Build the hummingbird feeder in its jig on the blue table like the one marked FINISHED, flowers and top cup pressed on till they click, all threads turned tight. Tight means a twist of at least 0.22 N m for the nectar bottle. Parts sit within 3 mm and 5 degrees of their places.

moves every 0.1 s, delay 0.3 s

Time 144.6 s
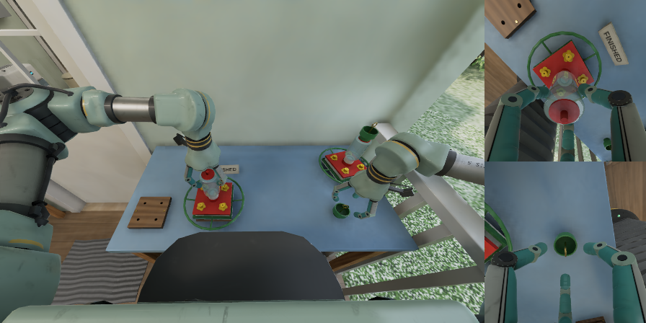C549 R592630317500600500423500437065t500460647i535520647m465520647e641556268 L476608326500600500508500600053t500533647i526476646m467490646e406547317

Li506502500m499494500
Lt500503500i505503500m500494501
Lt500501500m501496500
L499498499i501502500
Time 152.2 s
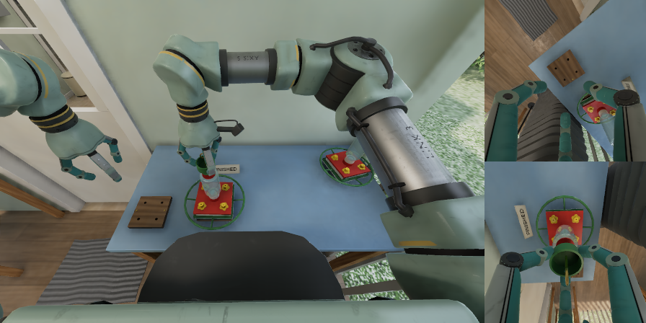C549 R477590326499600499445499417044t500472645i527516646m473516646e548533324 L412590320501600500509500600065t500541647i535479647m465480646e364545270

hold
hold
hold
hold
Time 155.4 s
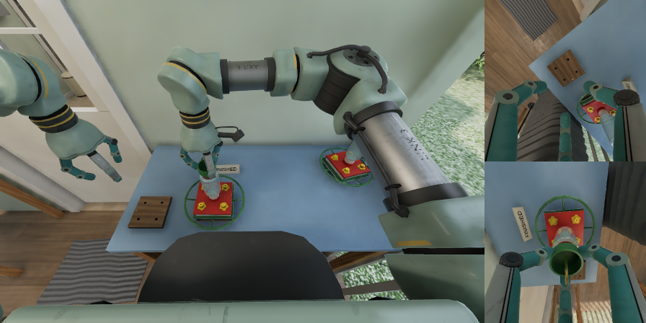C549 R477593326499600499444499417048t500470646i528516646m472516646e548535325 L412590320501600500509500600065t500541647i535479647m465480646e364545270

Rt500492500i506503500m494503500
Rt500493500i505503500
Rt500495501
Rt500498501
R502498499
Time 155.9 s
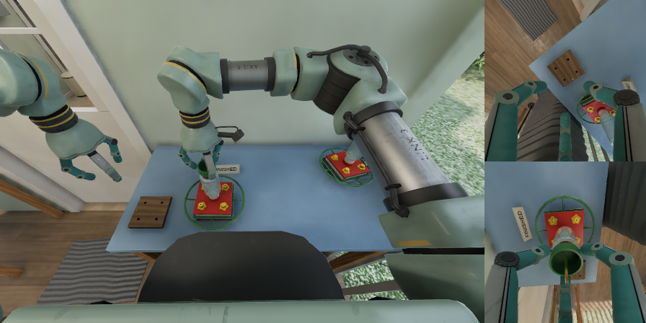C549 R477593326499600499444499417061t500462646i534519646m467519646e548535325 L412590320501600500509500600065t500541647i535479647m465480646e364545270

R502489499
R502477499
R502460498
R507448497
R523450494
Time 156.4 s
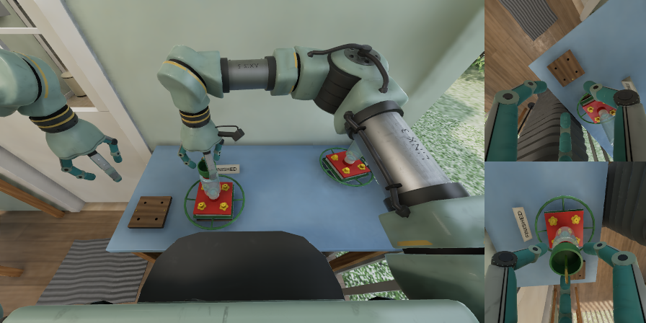C549 R477591326499600499444498417064t500460647i535520646m465520646e548533324 L412590320501600500509500600065t500541647i535479647m465480646e364545270

R542460491
R559476489
R568486487
R569494487
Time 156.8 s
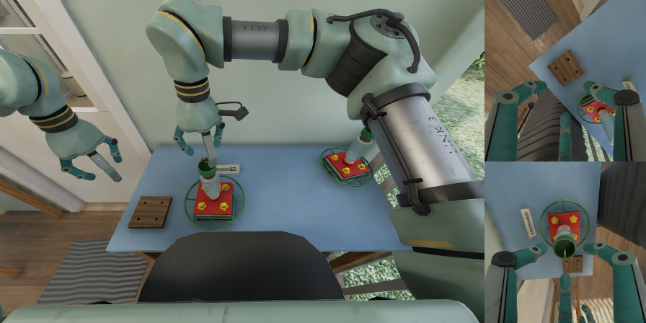C549 R482575325499600499444499417064t500460647i535520646m465520646e554522322 L412590320501600500510500600065t500541647i535479647m465480646e364545270

R565497487
R553499488
R540499490
R524499494
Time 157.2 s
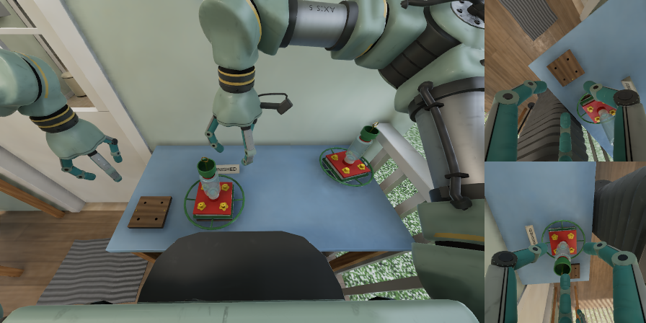C549 R504572321499600499444498417064t500460647i535520646m465520646e574521319 L412590320501600500510500600065t500541647i535479647m465480646e363545270

hold
hold
R501499499
hold
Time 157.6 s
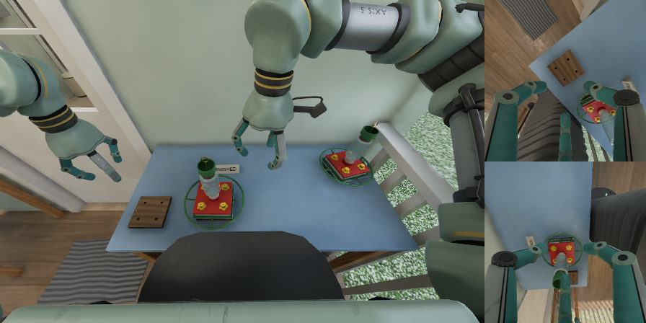C549 R514572319499600499444498417064t500460647i535520646m465520646e584522317 L411590320501600500509500600065t500541647i535479647m465480646e363545270

hold
hold
hold
hold
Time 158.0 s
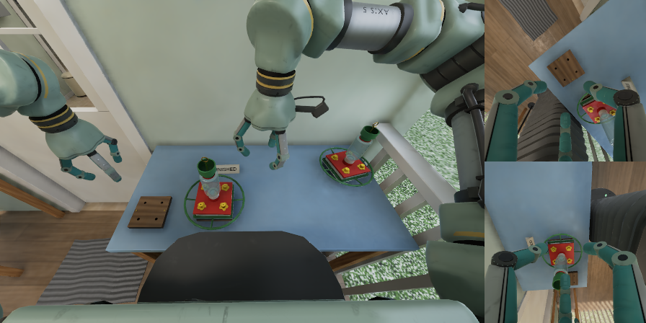C549 R514572319499600499444498417064t500460647i535520646m465520646e584521316 L411590320501600500509500600065t500541647i535479647m465480646e363545270

hold
hold
hold
hold
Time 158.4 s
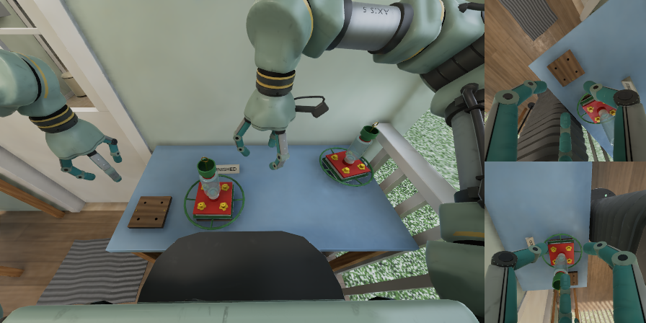C549 R514572319499600499444498417064t500460647i535520646m465520646e584521316 L411590320501600500510500600065t500541647i535479647m465480646e363545270

hold
hold
hold
hold
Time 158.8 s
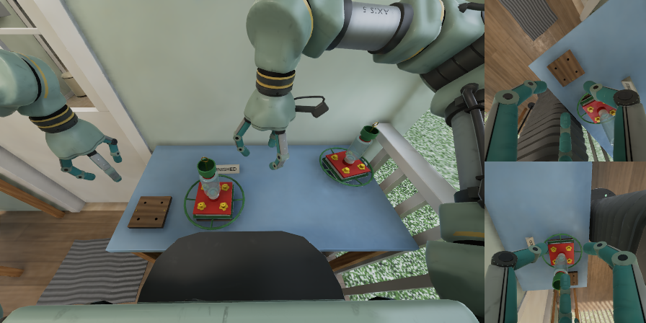C549 R514572319499600499444498417064t500460647i535520646m465520646e584521316 L411590320501600500510500600065t500541647i535479647m465480646e363545270

done
